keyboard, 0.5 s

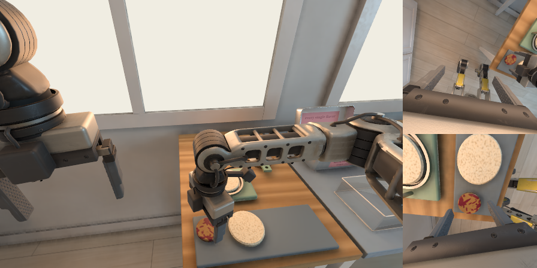R 17 396 254, 0 100 0, 46 0 -89, 78. L -184 210 168, 0 100 0, 95 0 30, 110. Base. Camera 1232, 0 52 86, 100 0 0

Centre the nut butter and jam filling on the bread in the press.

R> f28 w1 k1 x11
